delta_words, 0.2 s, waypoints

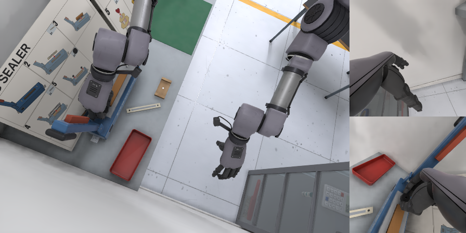R -103 688 215, 0 100 0, -39 0 -92, 22, tips 15 25 124, 22 62 126, 5 62 125, -11 40 66, -27 38 59. L 299 777 76, 0 100 0, 10 0 99, 96, tips 15 12 123, 26 -105 124, 5 -106 125, -16 -106 122, -40 -102 103. Base. Camera 774, 17 95 28, 98 -18 0

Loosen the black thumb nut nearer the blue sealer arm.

R down 1 away 2 ccw 25 close 19t502528491i499486494m500488494r500500497l500500497 L left 1 away 1 B500500500
